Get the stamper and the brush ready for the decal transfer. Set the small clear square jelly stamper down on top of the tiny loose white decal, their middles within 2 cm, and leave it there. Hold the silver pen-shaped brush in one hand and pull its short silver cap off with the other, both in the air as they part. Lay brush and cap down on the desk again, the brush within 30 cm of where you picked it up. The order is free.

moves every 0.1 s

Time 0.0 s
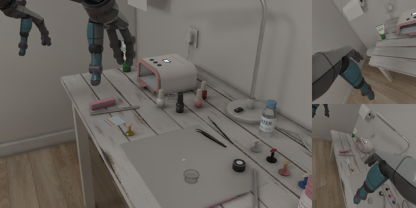C526 R474563424500600500533500594119t521486652i530630654m506630655e435426329 L387585545500600500467500406119t521513652i530370654m506370654e281585488

hold
Ri499500500m500498500
Ri497500500m500476498
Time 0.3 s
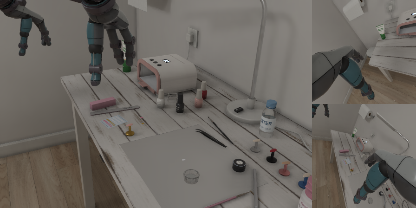C526 R474563424500600500533500594119t521486652i529630654m506628654e435426329 L387585545500600500467500406119t521513652i530370654m506370654e281585488

Ri494500500m501446482
Ri493500499m502434454
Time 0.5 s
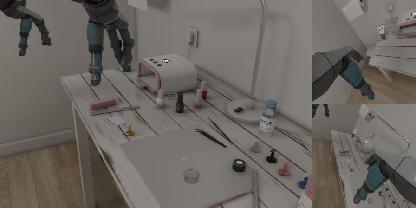C526 R474563424500600500533500594102t521486652i525629653m506588644e435426329 L387585545500600500467500406119t521513652i530370654m506370654e281585488

Rm502453449
Rm502480464
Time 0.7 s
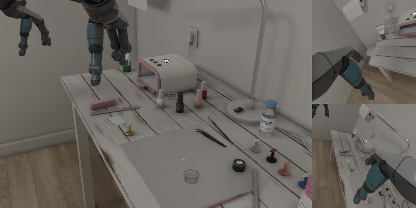C526 R474563424500600500533500594085t521486652i522626654m508557606e435426329 L387585545500600500467500406119t521513652i530370654m506370654e281585488

hold
Rm500498492
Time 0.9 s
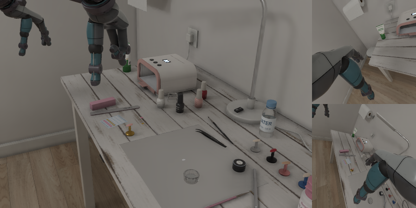C526 R474563424500600500533500594084t521486652i522625654m508555598e435426329 L387585545500600500467500406119t521513652i530370654m506370654e281585488

Ri499499500m500499494
R501502503500501500500t500503501i499496500
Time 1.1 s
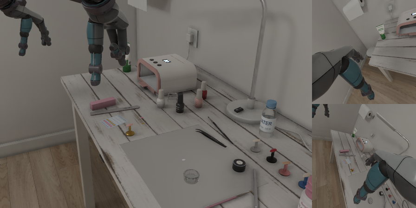C526 R474563424500600500533500594082t521486652i521623655m508554594e435426329 L387585545500600500467500406119t521513652i530370654m506370654e281585488

R503504508500503500500t500507501i500493500
R507509518500507499500t500510501i500493499
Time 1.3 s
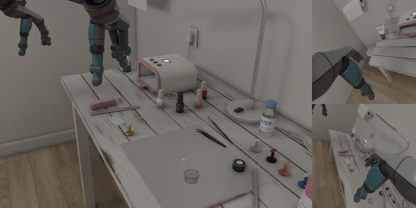C526 R475564426499600500536500593074t522491653i521617656m508554593e435425332 L387585545500600501467501406119t521513652i530370654m506370654e281585488

R512514530500511498500t500511501i500493499
R515518539500514497500t500510500i500493499e504495573
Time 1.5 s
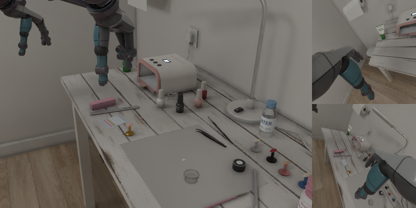C526 R478568433501600499544500590065t522498653i521613655m508554593e436424343 L387585545500600501467501406119t521513652i530370654m506370654e281585488

R517521544500516497500t500510500i500492500e504501577
R517522544500517497500t500511500i500490496e505507572
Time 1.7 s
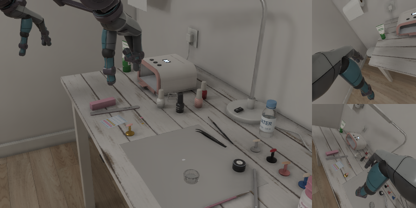C526 R482572442502600499555500584056t522505653i521607654m508554593e437423360 L387585545500600500467500406119t521513652i530370654m506370654e281585488

R517520542500516496500t500509498i501490490e507513560
R517519541500516496500t500510492i502490485e510518549
